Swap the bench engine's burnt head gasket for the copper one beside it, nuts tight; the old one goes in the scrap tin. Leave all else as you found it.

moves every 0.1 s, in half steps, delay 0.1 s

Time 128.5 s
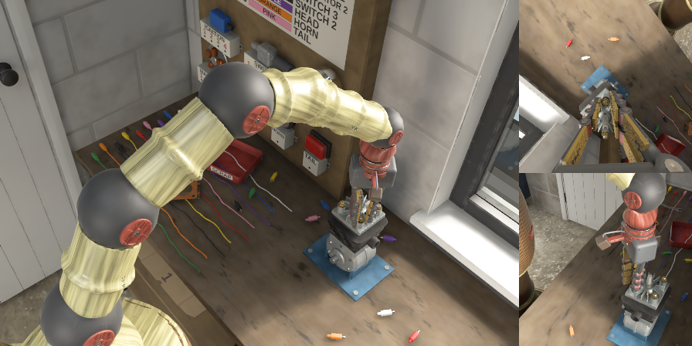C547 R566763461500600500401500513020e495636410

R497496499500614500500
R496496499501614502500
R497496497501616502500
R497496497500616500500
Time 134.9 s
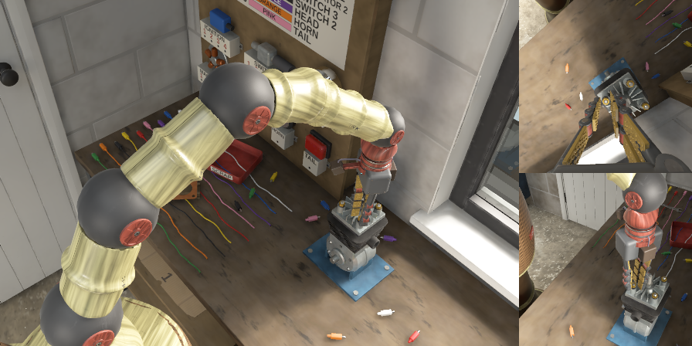C547 R566763461500600500498500600020e495636410

R497496497500616500500
R497496499502616499500
R497496499502614499500
R496496499501614502487
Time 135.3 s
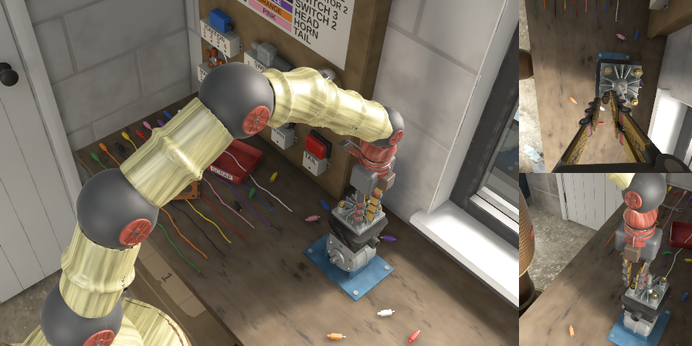C547 R566763461501600500576499565020e494636409

R497496499501616502500
R497498499500608500500
R497496497500566500500
R495496498500524500500
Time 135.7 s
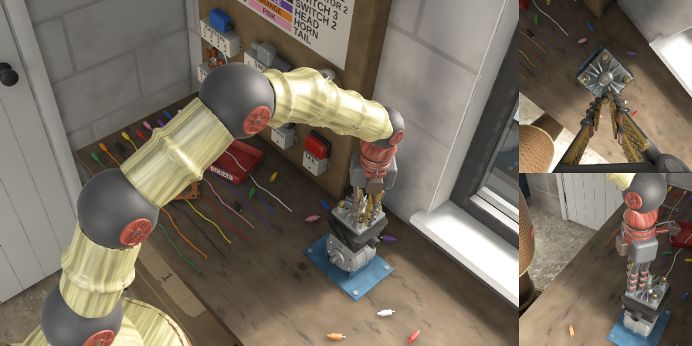C547 R566763461500600500600500491014e495636410

hold
hold
hold
hold
R497494499500450500500
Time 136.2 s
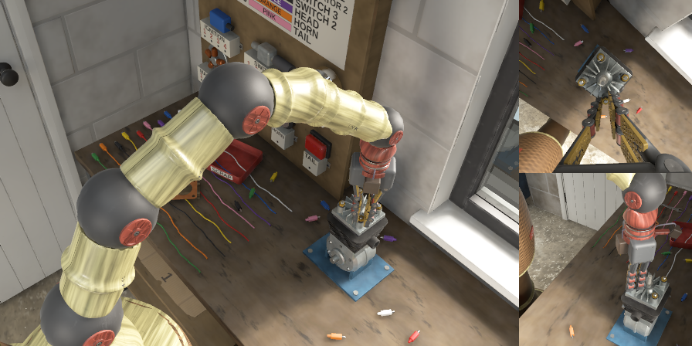C547 R566763461500600500599500487012e494636410

R497494499500402500500
R497494499499386498500
R497494499501386497500
R497494499502386499500
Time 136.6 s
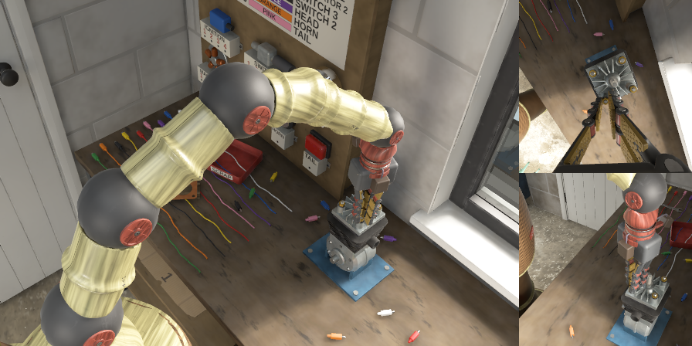C547 R566763461500600500590500543012e494636410

R497494497500384500500
R497494497499384498500
R497494497499384498500
R497494497499384498500
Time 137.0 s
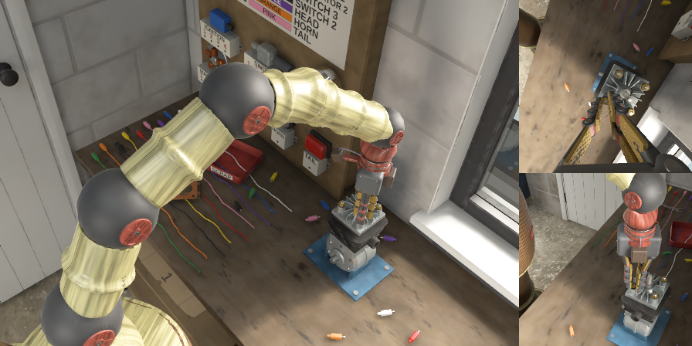C547 R566763462500600500525499597012e494636409

R497494497499386498500
R497494497499386498500
R497494497497384499500
R496494495497384499500
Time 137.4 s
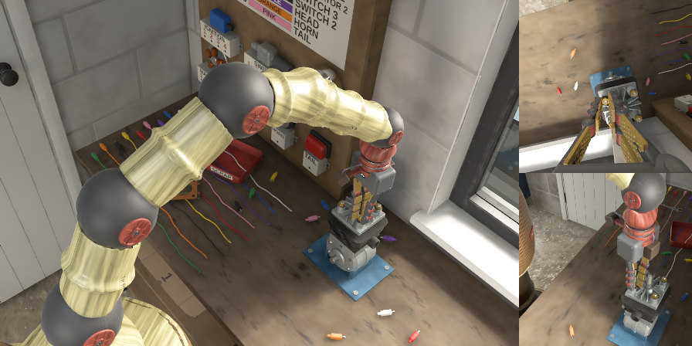C547 R566763462501600501442500582012e494636409

R496494495497384499500
R496494495499386498500
R496494495499386498500
R498494494497384499500
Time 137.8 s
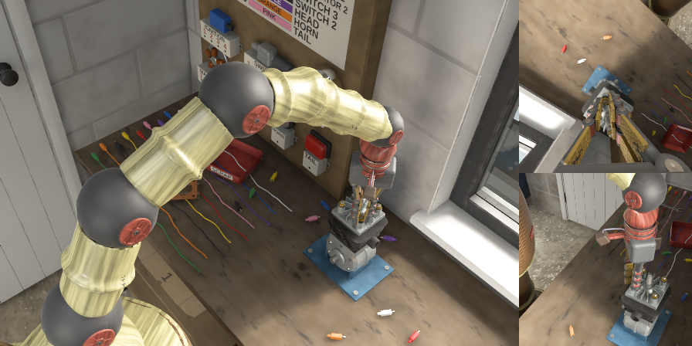C547 R566763462501600501400500508012e494636409

R498494494497384499500
R498494494499384498500
R498494494499384498500
R499494496499386496500
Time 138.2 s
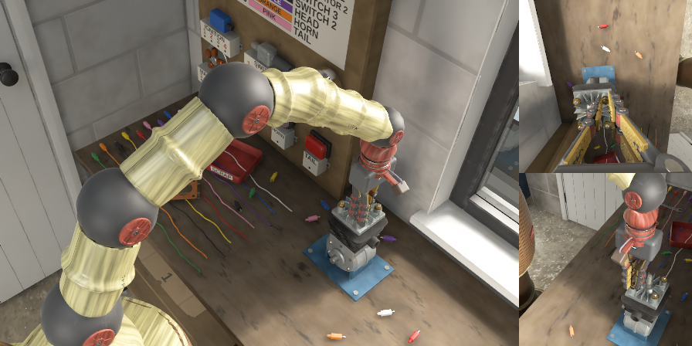C547 R566763462500600501430500429012e494636409

R499494496499386496500
R499494496499384498500
R499494496499392498510
R499494496499430498508
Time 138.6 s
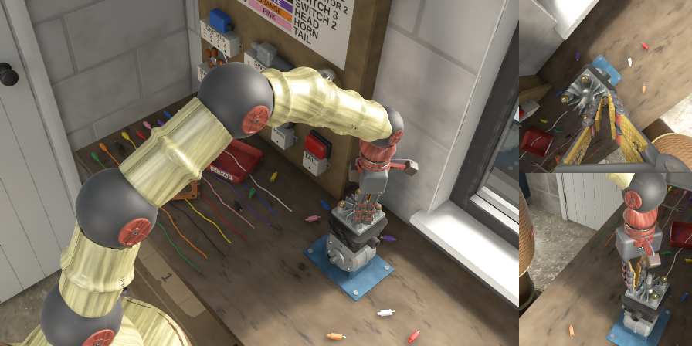C547 R566763462500600500510500400012e494636409

R499494496499472498500
R499496496499496498500
R497498499500512500500
R498498501500552500500
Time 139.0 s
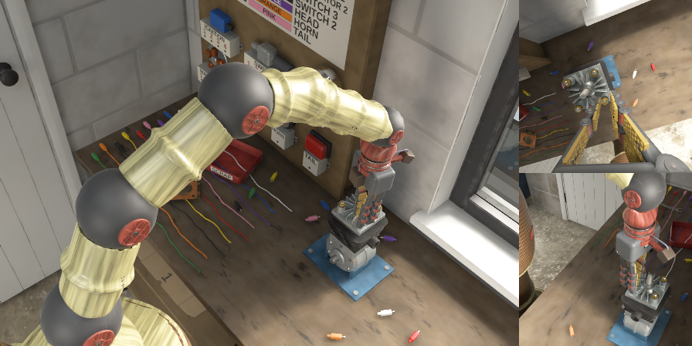C547 R566763461501600500540500408021e494636409

R497496499500594500500
R496496499501612502500
R497496497501614502500
R499496496500616500500
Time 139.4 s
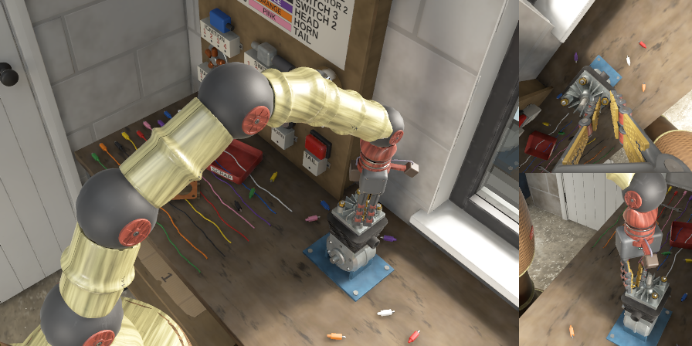C547 R566763461500600500482500402020e494636409

R497496499500616500500
R496496499500616500500
R497496499501616502500
R497496499501614502500
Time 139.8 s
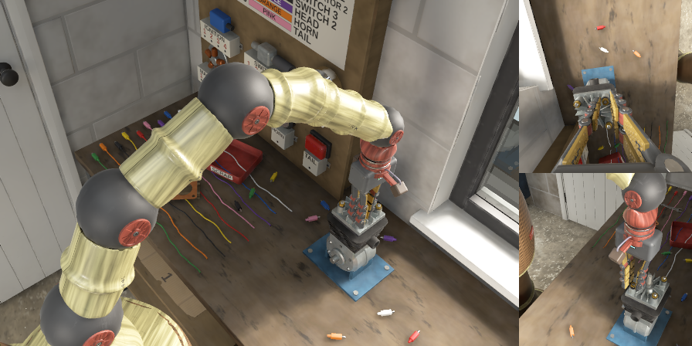C547 R566763461501600500413501451020e494636409

R497496499500614500500
R497496499500616500500
R497496497500616500500
R497496497501616502500
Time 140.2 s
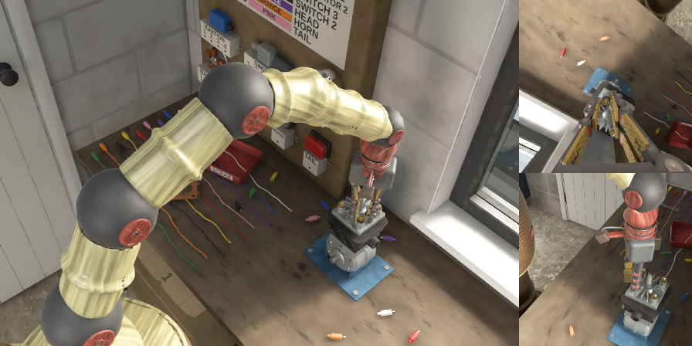C547 R566763461501600500406501535020e494636409

R497496499501614502500
R497496499500614500500
R497496499500616500500
R496496499502616499500
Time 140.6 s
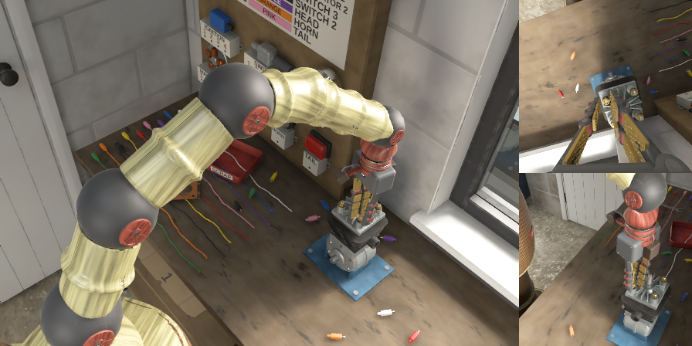C547 R566763461500600500466500594020e494636410

R497496499502616499500
R497496497501614502500
R497496497501614502500
R497496499501616502500
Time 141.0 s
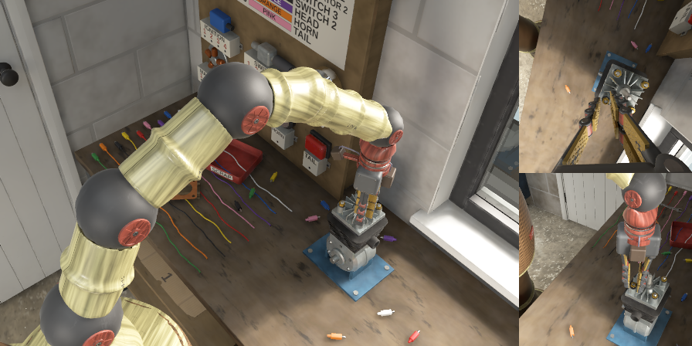C547 R566763461501600500550500586020e494636409

R497496499500616500487
R497496499500616500500
R496496499500606500500
R497496499500566500500
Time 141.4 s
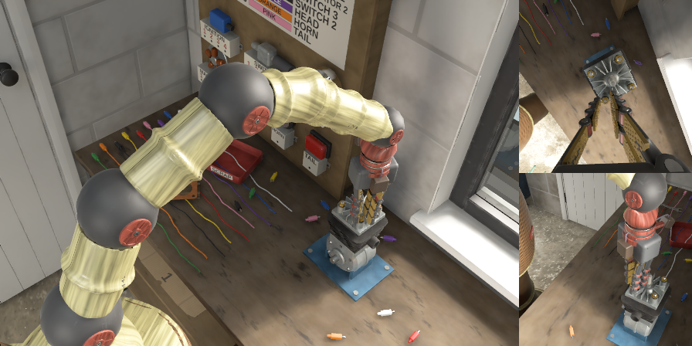C547 R566763461500600500599500517020e494636410

R497496499502524499500
hold
hold
Re510502511
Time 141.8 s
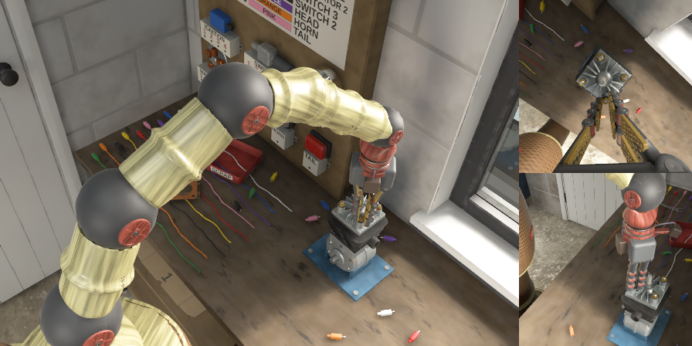C547 R566763461501600501599500487013e494636409

hold
hold
R497496499499454498500
R497496499499408498500
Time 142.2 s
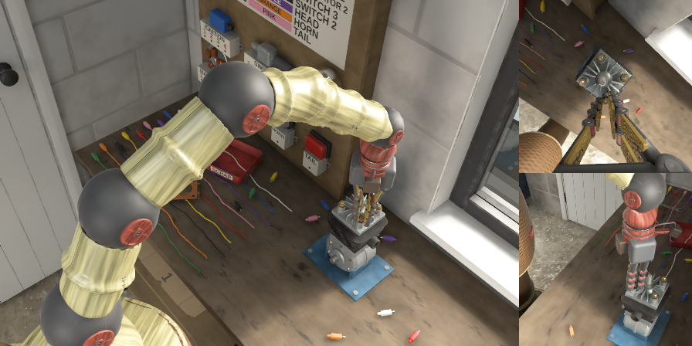C547 R566763461500600500599500487012e495635410

R497496499499394498500
R497496497500394500500
R497496497500392500500
R497496497499390498500
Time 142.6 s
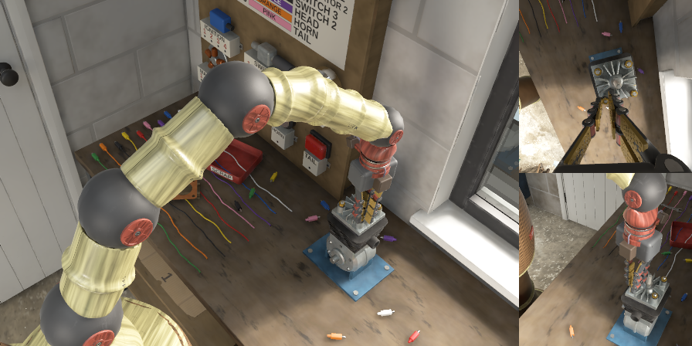C547 R566763461500600500582500557012e495635410

R497496497499392498500
R497494497499392498500
R497494497500392500500
R497494497500392500500
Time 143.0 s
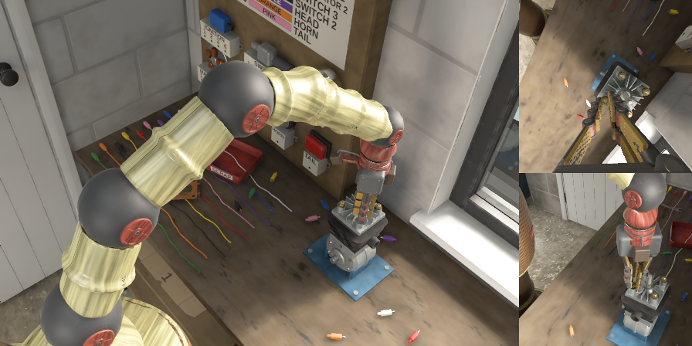C547 R566763462501600500514500599012e494635409

R497494497499392498500
R497494497499392498500
R497494497499392498500
R497494497497392499500
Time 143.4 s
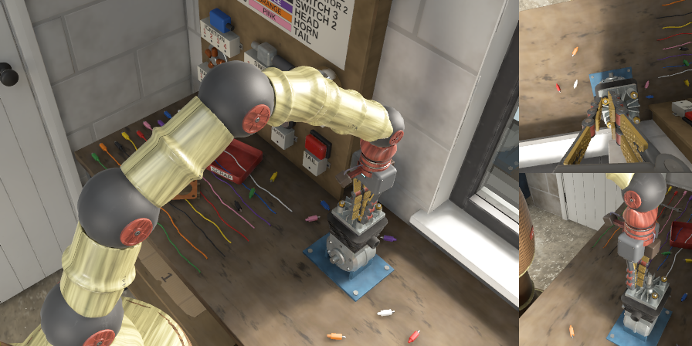C547 R566763462500600501437500578012e494635409

R496494495497390499500
R496494495499390498500
R496494495499392498500
R498494494499392498500
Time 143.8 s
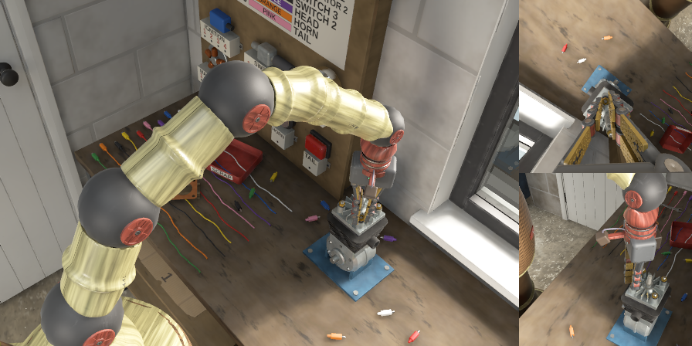C547 R566763462500600501400500506012e494635409

R498494494499392498500
R499494496499392498500
R499494496499392496500
R499492496499392496500
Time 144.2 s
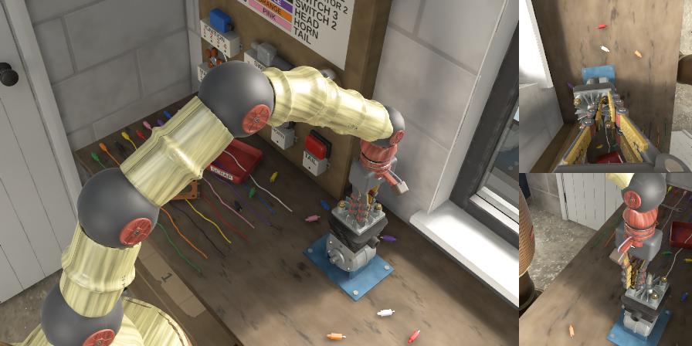C547 R566763462500600501427501432012e495635409

R499492496499392498500
R499492496499398498500
R499492496499436498500
hold
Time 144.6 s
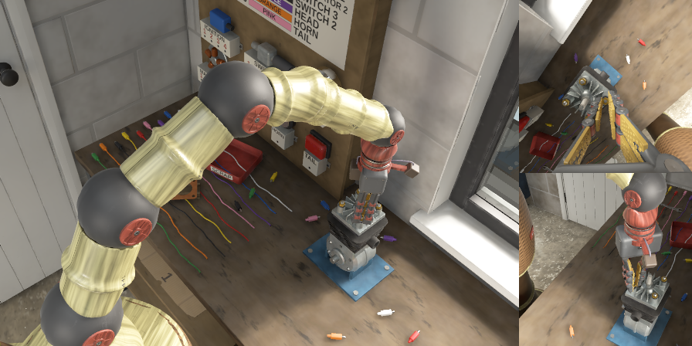C547 R566762462500600501498501400012e494635409

hold
hold
R495478498
R487458500500504500500
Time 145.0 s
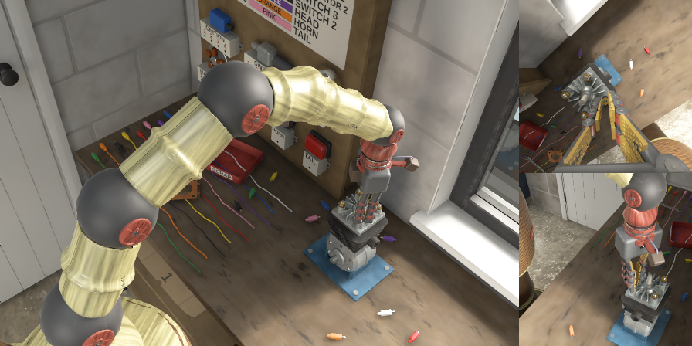C547 R566762461500600501508500400012e494634409

R459456510500526500500
R429472520500554500500
R408508527498574501500
R401544532499586503500
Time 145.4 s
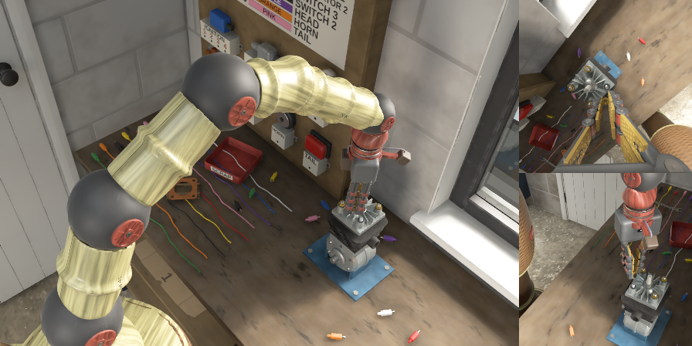C547 R558755464501600501488501401012e487630408

R408576527501592502500
R421590523503592501500
R429596520503592501500
R432600517501594502500
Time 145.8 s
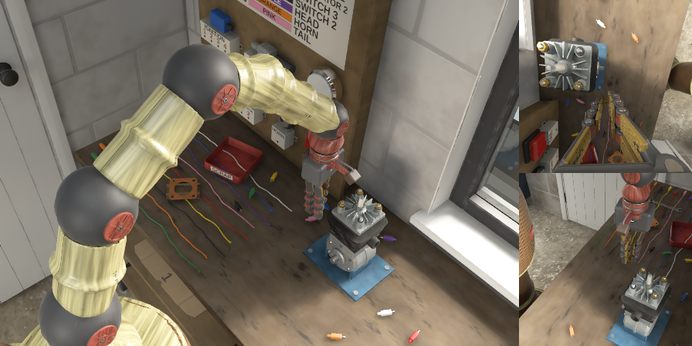C547 R539770471501600500429500430012e482632414

R434602516501594502500
R434602518502592499500
R434602518502592499500
R436602516502590499500
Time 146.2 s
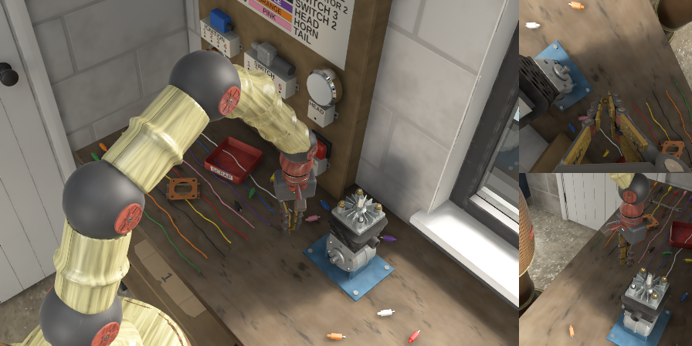C547 R525793476501600499400500492012e482642425

R444594515502580499500
R456584513503566501500
R475566507503540501500
R490548501
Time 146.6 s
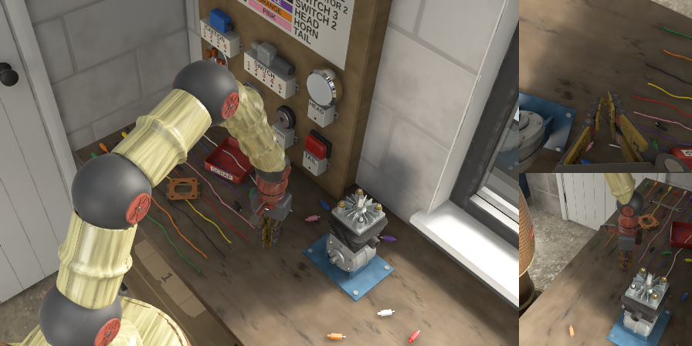C547 R513814480501600499413501550012e482655435

R499522498
R501506496
hold
hold
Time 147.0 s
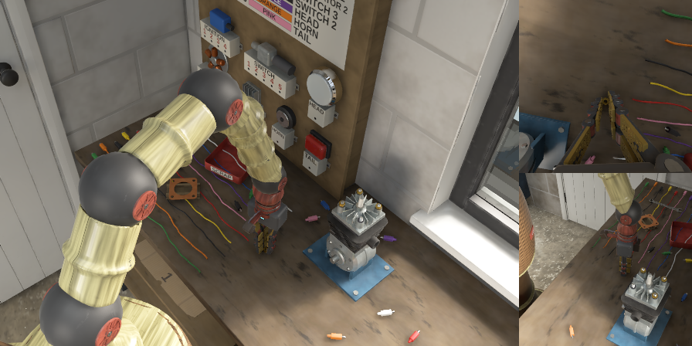C547 R511821480500600500416500555012e483660438

hold
hold
hold
R500498500
hold
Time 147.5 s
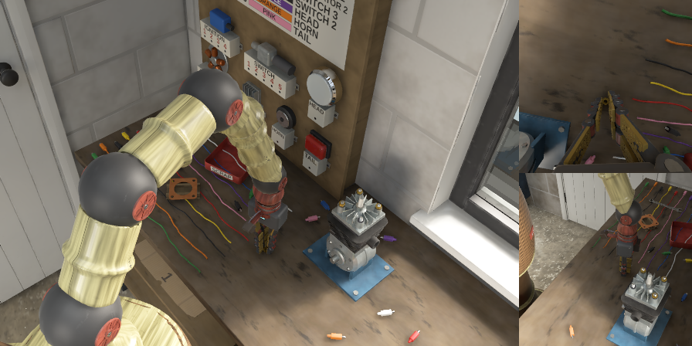C547 R512821480500600500416500555012e483660438

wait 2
R499498498
R499500498
R499504498
R499504498
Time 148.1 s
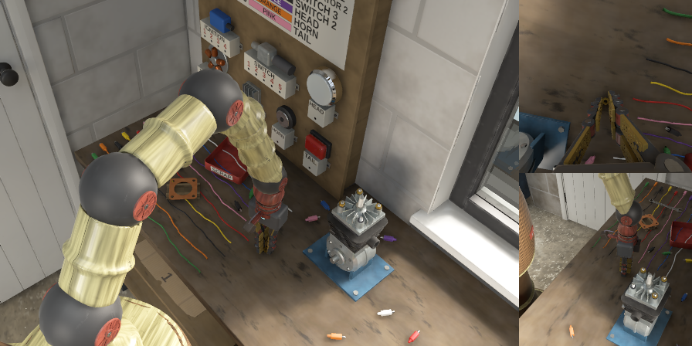C547 R512822480500600500416500555012e483661438

R499506498
R499504498
R499496498
hold
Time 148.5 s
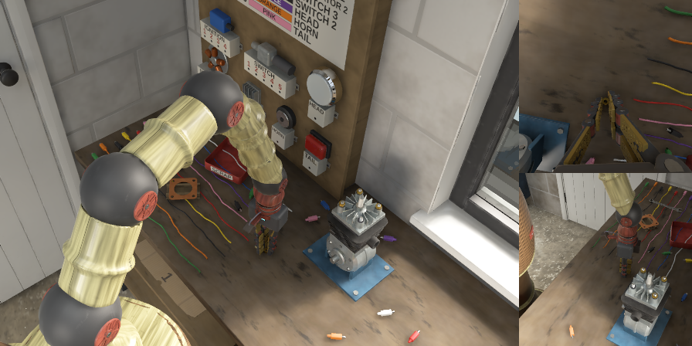C547 R512823480500600500416500555012e483662439

hold
hold
hold
hold
R497496499500500500510
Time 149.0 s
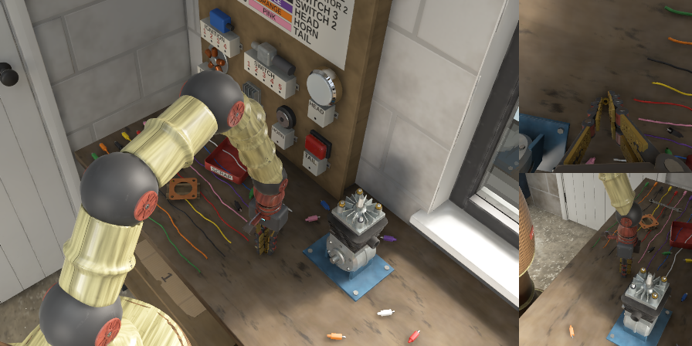C547 R512823480500600500416500555012e483661438

hold
hold
hold
R499496498
hold
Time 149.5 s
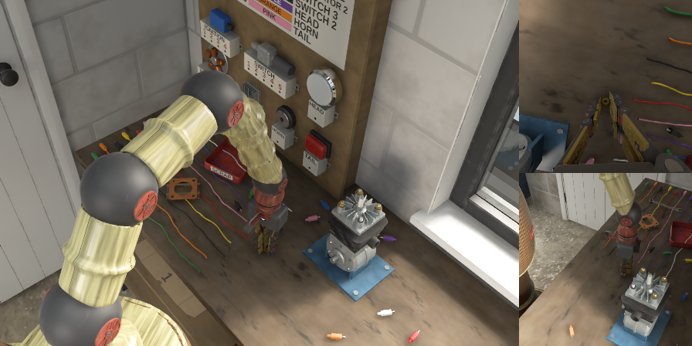C547 R512823480500600500416500555021e483661438

hold
hold
R502470499500502500500
R506440500500508500500
R524414502502538499497
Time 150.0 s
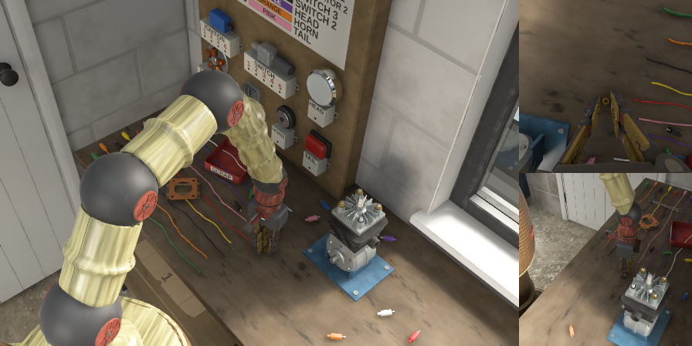C547 R512821480500600500417500555022e483660438

R540404501500568500500
R554394505500584500500
R557394506499588503500
R558392508501590502500
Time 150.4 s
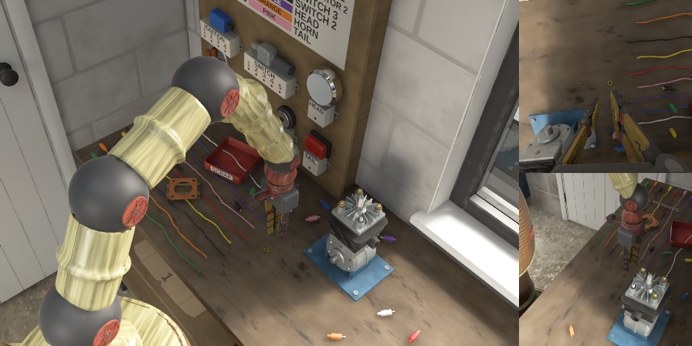C547 R520801481501600500448500585022e482647430

R559392505500590500500
R557392506500590500500
R557392506498590501500
R560394507499590503500
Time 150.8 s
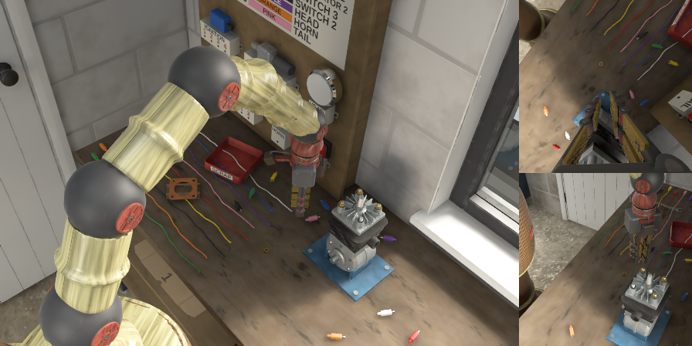C547 R533778482501600501513499599019e482638422

R566400507501590502500
R577410507500588500500
R587426506500588500500
R592460509500584500500
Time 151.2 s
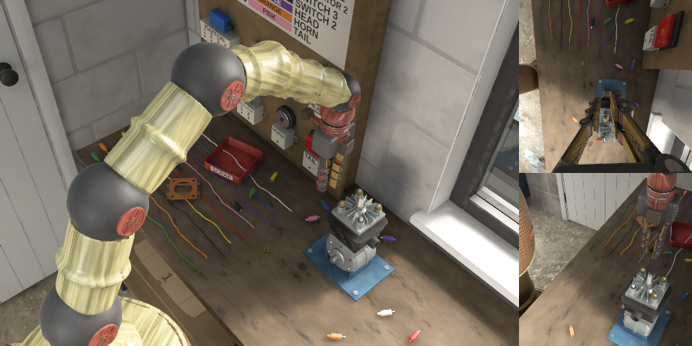C547 R548757483500600501573499569019e485634418

R587496508500574500500
R557524506500546500500
R524532502499518498500
R502520499
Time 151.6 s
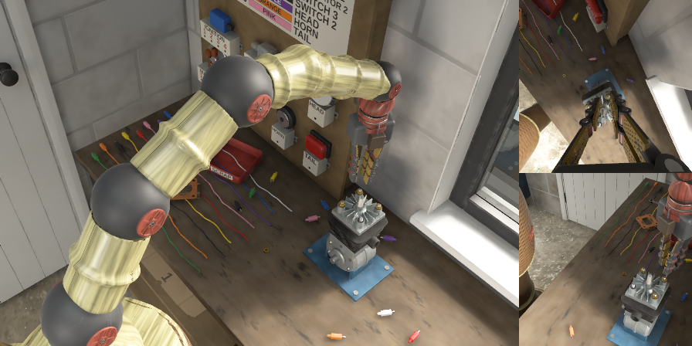C547 R567754485499600500597501523019e495641420

R495504498
hold
hold
hold
